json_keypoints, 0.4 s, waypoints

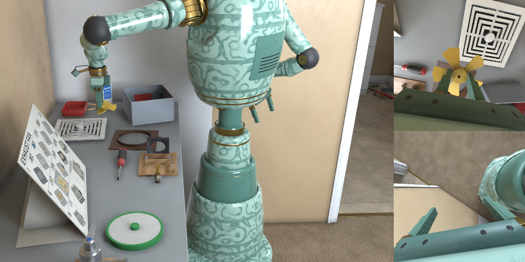R 12 -276 799, -29 -20 -94, -1 98 -21, 110. L 346 400 943, 1 0 -100, 73 -68 1, 35. Base. Camera -1052 1364 1579, 61 -67 -41, -73 -68 2
{"right": {"points": [47.1, -251.8, 911.1, 12.7, -339.7, 812.5, 11.7, -212.6, 785.3]}, "left": {"points": [345.2, 400.6, 1063.4, 366.4, 381.3, 943.7, 326.4, 418.7, 943.1]}, "base": [0.0, 0.0, 0.000]}

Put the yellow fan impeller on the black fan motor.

{"right": {"points": [47.0, -251.9, 911.2, 12.6, -339.8, 812.7, 11.6, -212.7, 785.4]}, "left": {"points": [371.8, 240.0, 1102.4, 384.6, 221.3, 982.5, 359.1, 257.0, 982.2]}}
